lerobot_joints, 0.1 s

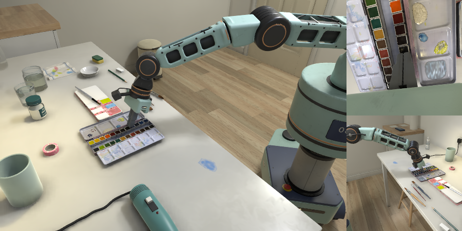R joints 68 76 -8 35 22 49 -36, 354 -785 7, 28 -28 -92, -70 -72 1, 0. Torso joints 39. Camera 1000 -515 554, -80 -14 -58, -18 98 0
{"j1.pos": 67.9, "j2.pos": 76.0, "j3.pos": -7.7, "j4.pos": 35.1, "j5.pos": 21.9, "j6.pos": 49.4, "j7.pos": -35.7, "grip.pos": 0, "t1.pos": 39.3}

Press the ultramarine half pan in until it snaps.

{"j1.pos": 68.0, "j2.pos": 76.7, "j3.pos": -7.7, "j4.pos": 34.8, "j5.pos": 21.9, "j6.pos": 49.1, "j7.pos": -35.8, "grip.pos": 0, "t1.pos": 39.3}
